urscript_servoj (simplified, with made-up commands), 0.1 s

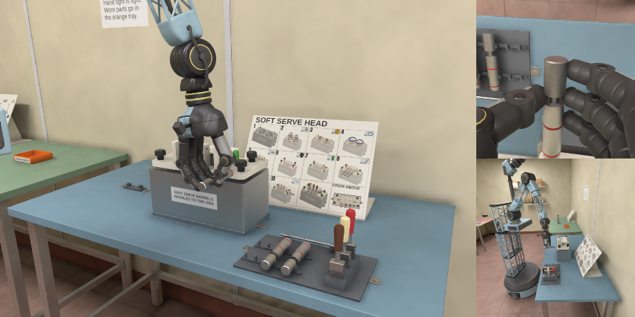R joints 11 35 -6 126 -6 15 -117, 564 -176 195, 4 -11 -99, -28 95 -11, 13, tips 0 -20 175, 30 17 178, 0 16 177, -30 18 178. Torso joints 608. Base. Camera 7 -876 486, 66 71 -26, 73 -68 -3
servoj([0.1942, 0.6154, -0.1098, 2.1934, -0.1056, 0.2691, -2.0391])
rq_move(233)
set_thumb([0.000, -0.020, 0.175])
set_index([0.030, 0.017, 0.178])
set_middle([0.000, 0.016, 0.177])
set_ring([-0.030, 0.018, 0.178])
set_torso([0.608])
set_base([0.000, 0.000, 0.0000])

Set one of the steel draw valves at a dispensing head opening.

servoj([0.1129, 0.5806, -0.1106, 2.2609, -0.0961, 0.2492, -1.9706])
rq_move(254)
set_thumb([0.000, 0.004, 0.163])
set_index([0.030, 0.004, 0.173])
set_middle([0.000, 0.005, 0.173])
set_ring([-0.030, 0.004, 0.173])
set_base([0.000, 0.000, -0.0003])
